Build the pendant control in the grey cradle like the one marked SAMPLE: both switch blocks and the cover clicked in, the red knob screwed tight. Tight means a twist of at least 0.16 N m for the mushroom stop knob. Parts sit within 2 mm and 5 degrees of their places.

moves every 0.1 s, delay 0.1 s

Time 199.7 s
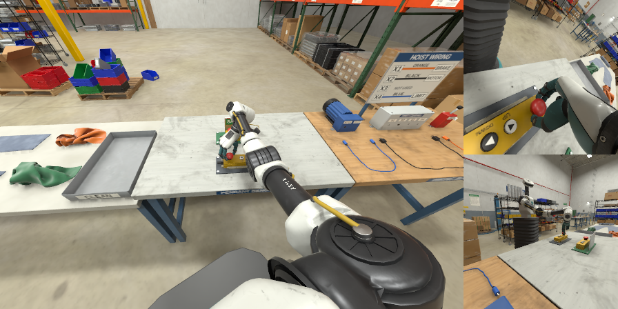C546 R498643390500600500420500440034t515520624i524570625m506570625r490540564l479539558e525590330 E470545

R499498498500501500500i500497499r500500497l501501497
R499499498500504500500
R499499498500513500500r500500497l500500498
R500499498500523500500i500498500r500501498l500500498
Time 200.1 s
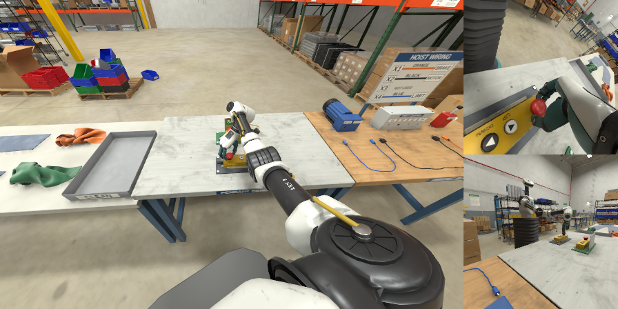C546 R498643390500600500418500443034t515520624i524569625m506569625r490540561l479540555e525590330 E470545

R500499498500534500500t501508499r500501498l500501498
R500499498500542500500m500496499r500501498
R500499498500549500500t502509499i499497499r500501498l500501498
R500499498500554500500t502509499m500495498
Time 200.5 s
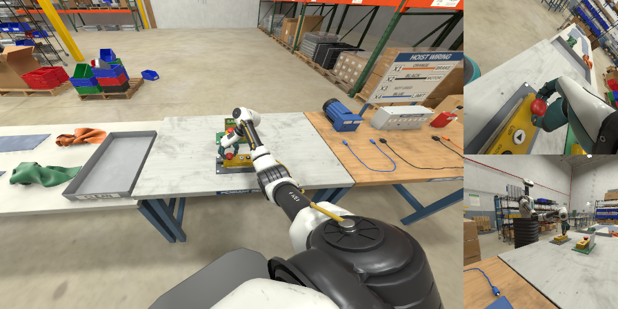C546 R498643390501600500401501485034t514521624i524569626m506570626r490541558l479541553e535603322 E470545

R500499498500557500500r500501498
R499499498501558500500l500501499
R499499498501559500500
R499499498501559500500
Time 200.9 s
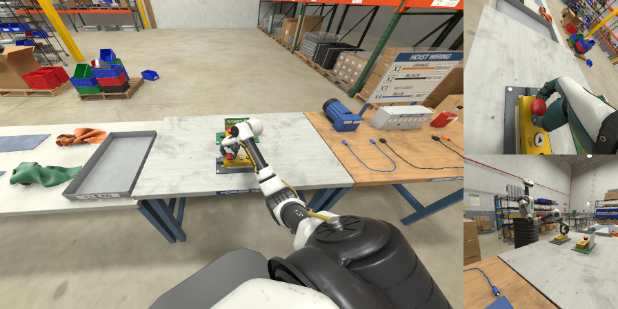C546 R497643390501600499423501564033t514521624i524570625m506570625r490542556l478542551e541619306 E470545

R499499498501560500500
R500499498501560500500
R500499498501559499500
R500499498500559499500
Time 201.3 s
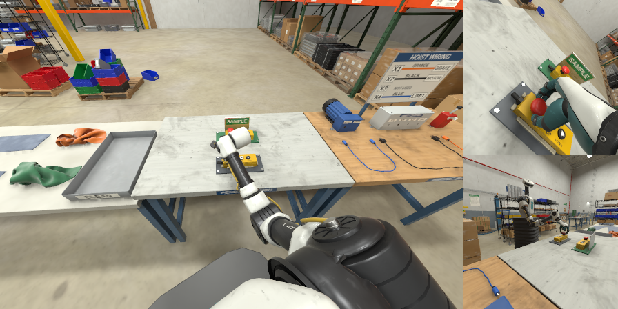C546 R498643391499600500481500598033t514522624i524570625m506570625r490542556l478542551e530624298 E470545

R499499498500559499500
R499500498500559499500
R499500498500559499500
R499499498500558499500
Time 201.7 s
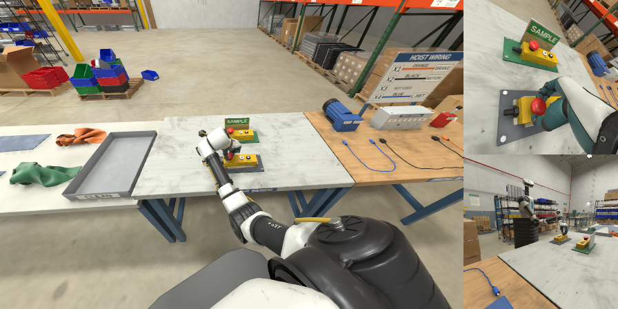C546 R498643391499600500563501578033t515522624i524570625m506570625r490542556l478542551e511618299 E470545

R500499498500554499500
R499499498500544499500
R500499497499530499500
R500499497499515499500
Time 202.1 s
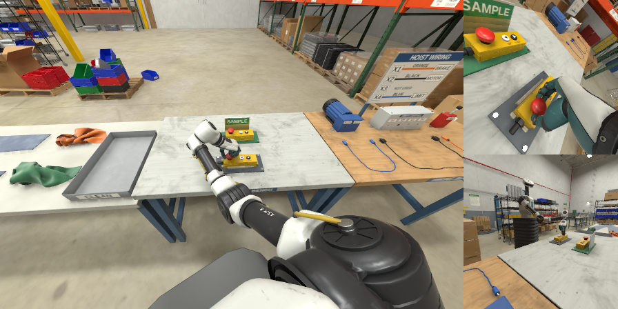C546 R498643391500600501595500533033t515522624i524570625m506570625r490542556l478542551e504609307 E470545

hold
R500499498500501500500
hold
hold
R499498498t500506499m500495499r500501500
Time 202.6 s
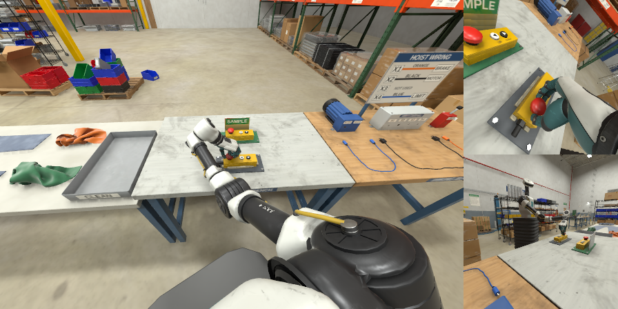C546 R498643390500600500597500524033t516522624i524570625m506570625r490542556l478542551e503606310 E470545

R499498498500497499500t500502500i500499500m500498500
R499498498500489499500t500499500i500501500m500501500r500499500
R500498498500479500500t500497500i500503500m500503500r500499500
R500498499500466501500t500495500i500505500m500505500
R500497499500456500500t499495500i500506500m500507500r500500503l501498502
